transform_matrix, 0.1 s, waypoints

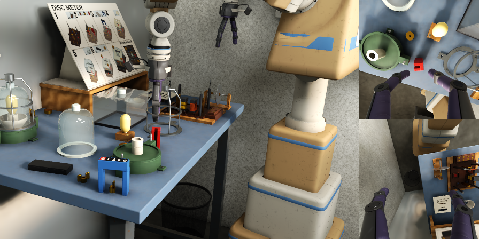R 384 -141 235, 0 0 -100, 0 100 0, 126, tips 0 -74 146, 0 74 147. L 285 444 99, 0 0 -100, 55 -84 0, 39, tips 0 28 146, 0 -28 146. Base. Camera -308 1256 413, 51 -80 -31, -83 -55 5
right matrix: -1.000 0.000 -0.002 0.384 0.000 1.000 -0.002 -0.141 0.002 -0.002 -1.000 0.235; gripper: 0.126; thumb: 0.000 -0.074 0.146; index: 0.000 0.074 0.147
left matrix: 0.835 0.550 -0.001 0.285 0.550 -0.835 0.002 0.444 0.000 -0.002 -1.000 0.099; gripper: 0.039; thumb: 0.000 0.028 0.146; index: 0.000 -0.028 0.146
base: 0.000 0.000 0.000

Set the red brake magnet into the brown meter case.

right matrix: -1.000 0.000 -0.001 0.384 0.000 1.000 -0.001 -0.141 0.001 -0.001 -1.000 0.235
left matrix: 0.835 0.550 -0.001 0.284 0.550 -0.835 0.001 0.443 0.000 -0.002 -1.000 0.071; gripper: 0.038; index: 0.000 -0.027 0.147
base: 0.000 0.000 0.001
